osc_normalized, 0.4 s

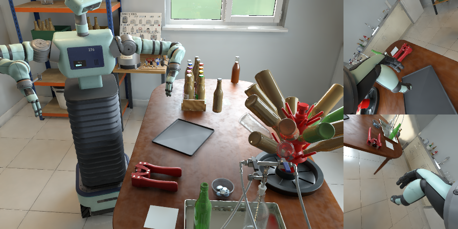R 471 -240 277, 0 -1 -100, 94 34 0, 30, tips 12 18 104, 20 61 105, 5 61 106. L 401 404 264, 0 0 -100, -89 46 0, 43, tips 13 -12 104, 20 -68 105, 5 -67 105. Base. Camera 1722 41 899, -84 24 -49, 27 96 0

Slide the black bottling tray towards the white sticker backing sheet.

[0.000, 0.000, 0.000, 0.000, 0.000, 0.000, 0.25, 0.000, 0.000, 0.000, 0.000, 0.000, 0.000, 0.000, 0.000, 0.000, 0.049, -0.148, -0.302, 0.000, 0.010, 0.437, 0.34, -0.004, -0.028, 0.000, 0.000, 0.046, 0.000, 0.000, 0.040, 0.005, 0.000, 0.000, 0.000]
